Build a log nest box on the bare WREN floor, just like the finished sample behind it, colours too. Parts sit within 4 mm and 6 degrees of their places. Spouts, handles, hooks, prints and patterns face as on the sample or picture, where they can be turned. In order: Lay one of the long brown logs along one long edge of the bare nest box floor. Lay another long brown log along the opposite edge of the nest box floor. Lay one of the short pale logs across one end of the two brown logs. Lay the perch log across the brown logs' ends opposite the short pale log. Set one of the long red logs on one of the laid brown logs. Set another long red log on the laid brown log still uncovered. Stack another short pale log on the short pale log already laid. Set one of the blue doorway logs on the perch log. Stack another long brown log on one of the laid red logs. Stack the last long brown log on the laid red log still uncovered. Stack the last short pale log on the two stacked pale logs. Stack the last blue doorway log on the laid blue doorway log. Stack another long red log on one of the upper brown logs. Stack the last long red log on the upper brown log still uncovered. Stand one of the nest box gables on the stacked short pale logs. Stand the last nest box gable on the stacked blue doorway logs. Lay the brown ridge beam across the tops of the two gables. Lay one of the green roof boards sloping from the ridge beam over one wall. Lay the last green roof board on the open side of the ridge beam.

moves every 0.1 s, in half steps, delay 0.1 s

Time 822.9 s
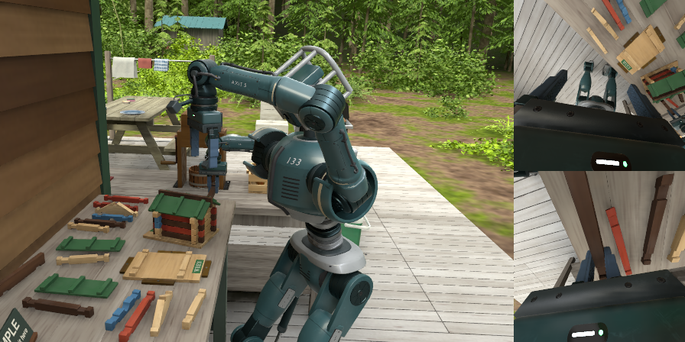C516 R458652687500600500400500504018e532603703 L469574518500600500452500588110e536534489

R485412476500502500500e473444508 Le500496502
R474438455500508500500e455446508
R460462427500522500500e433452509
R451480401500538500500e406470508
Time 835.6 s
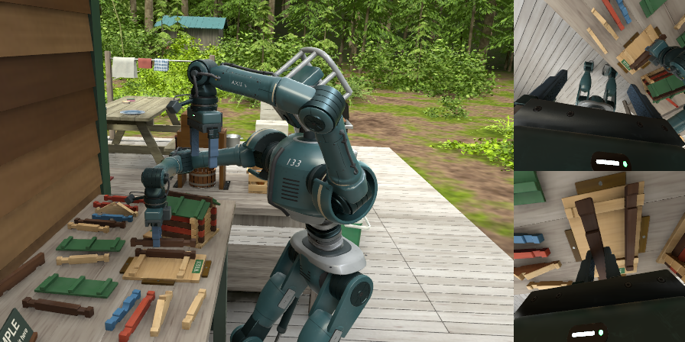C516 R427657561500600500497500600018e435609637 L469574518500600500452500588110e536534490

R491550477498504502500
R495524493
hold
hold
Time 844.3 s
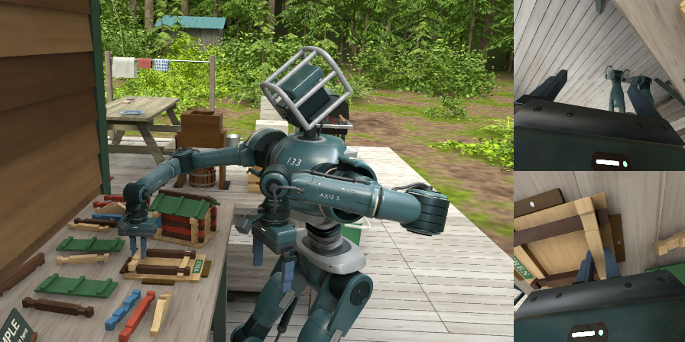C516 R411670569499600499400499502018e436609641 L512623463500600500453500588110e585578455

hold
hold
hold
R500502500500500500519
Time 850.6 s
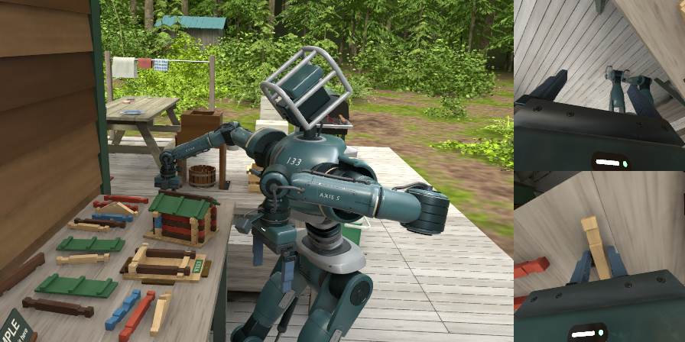C516 R408678703500600500599500483032e478594699 L512623463500600500453500588110e586578455

hold
hold
hold
R498486498
R495460495
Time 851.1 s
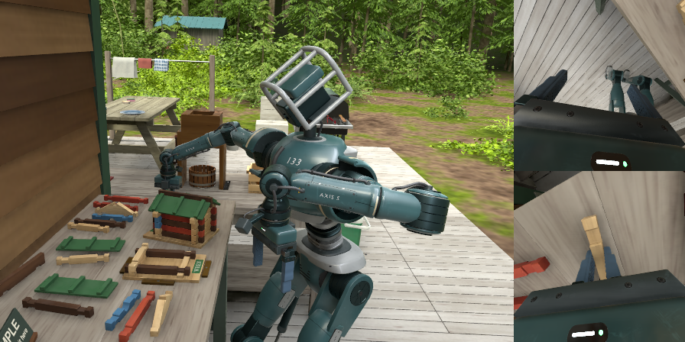C516 R408678703500600500599500483018e478594699 L512623463500600500453500588110e586578455

R485440478500498500500
R468430454500496500500
R453432431500490498500
R445438418498482498500
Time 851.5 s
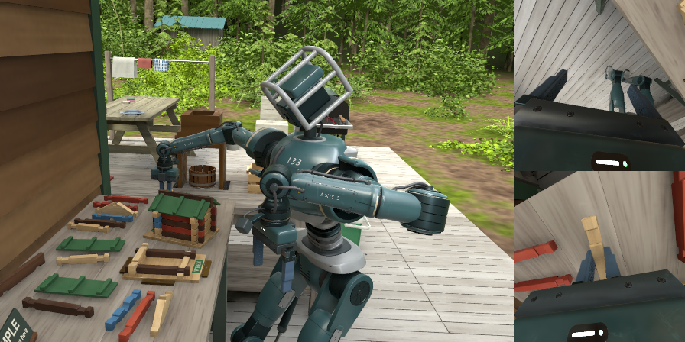C516 R404666698500600500599500485018e478593699 L512623463500600500453500588110e586578455

R440448411498472500500 L500500500
R441458405500458500500
R445464400500448500500
R451466403500444500500e441498451 Le500502500
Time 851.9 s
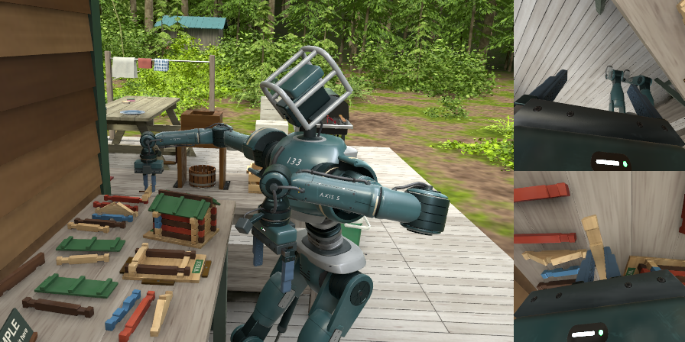C516 R392653678500600500600500507018e466596693 L512623463500600500453500588110e586578455

R458466407498442500500
R464466410498442500500
R470470411500442500500
R477468412500440500500
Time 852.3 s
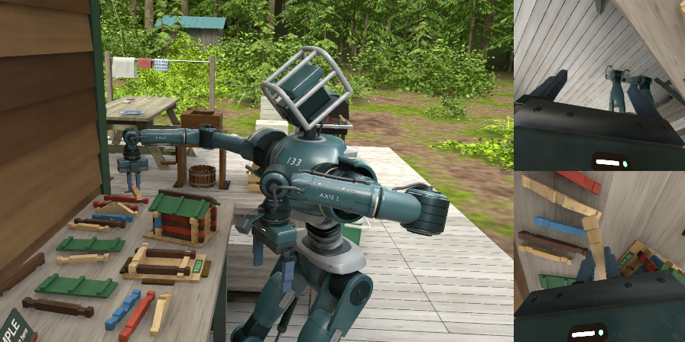C516 R382645657500600500587500549018e454595682 L512623463500600500453500588110e586578455

R483466414498440500500
R487466417498442500500
R495466418498442500500
R502468419500442500500
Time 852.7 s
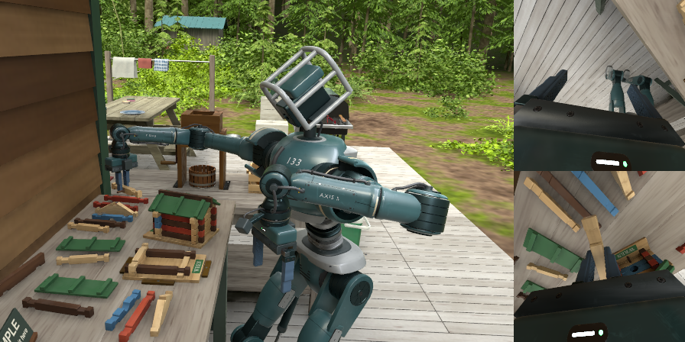C516 R378637638500600500556500583018e446593671 L512623463500600500453500588110e586578455

R508472420500440500500
R512480422498440500500
R519486425498442500500
R525490428498442500500
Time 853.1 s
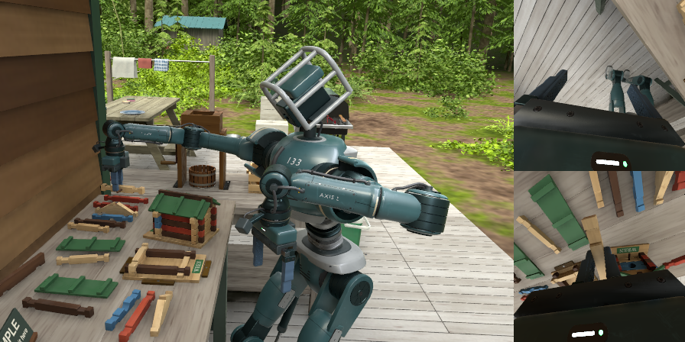C516 R380631621500600501513500599018e441591663 L512623463500600500453500588110e586578455

R531494429500442500500
R537500429500440500500e491494479
R543508430498440498500
R548516433498442498500
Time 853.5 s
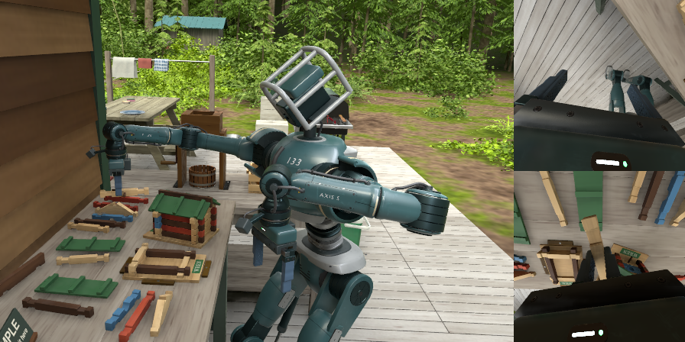C516 R387630605499600501468499595018e439591658 L512623463500600500453500588110e586578455

R554528436498442500500
R562538437500442500500
R569546439500442500500
R573548440498442500500
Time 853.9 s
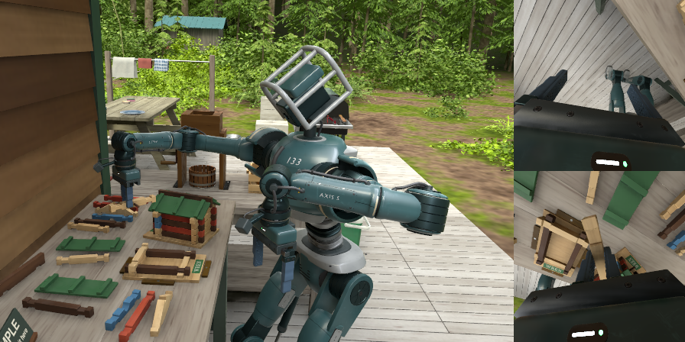C516 R399636590499600501429499571018e438593655 L512623463500600500453500588110e586578455

R579548441498442500500
R587548442500442498500
R592548446500448498500e492512471
R596548447500456500500e492512469
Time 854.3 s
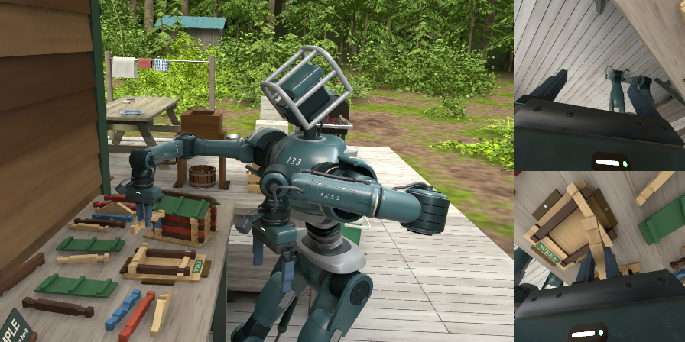C516 R414645579499600500407499538018e436598651 L512623463500600500453500588110e586578455

R599544451500466500500e493524461
R599544455500476500500e494528456
R586546463498486498500e497526460
R561550476500492498500
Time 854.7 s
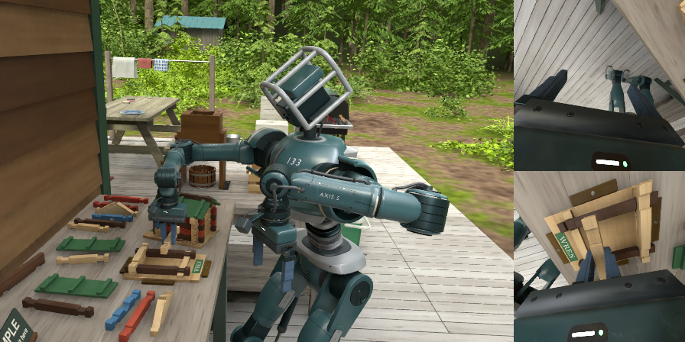C516 R439657566498600500400498505018e435602642 L512623463500600500453500588110e586578455

R535538487
R515516494
hold
hold
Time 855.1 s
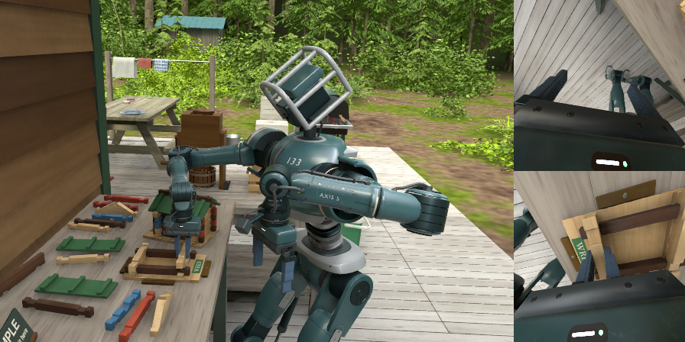C516 R448665563499600500400499502018e435606638 L512623463500600500453500588110e586578455

R498500500
R498504502
R501512504
R502516502500498502500
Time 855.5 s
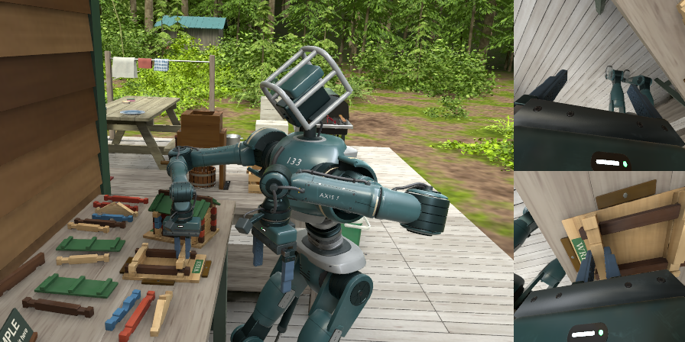C516 R448666563499600500400499502018e435607638 L512623463500600500453500588110e586578455

R500514500
R500512500
R500512500
R500512500
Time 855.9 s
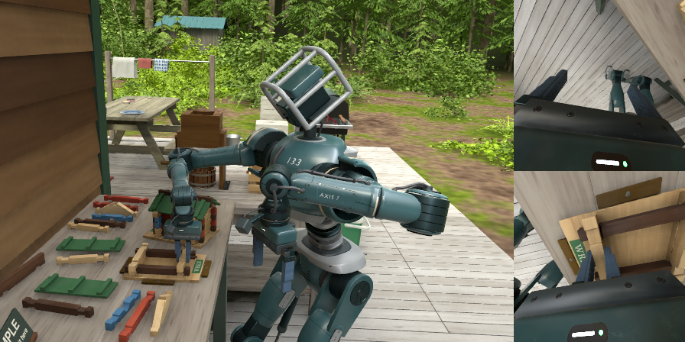C516 R448669563499600500400499501018e435608638 L512623463500600500453500588110e586578455

R500512500
R500510500
hold
R500504502
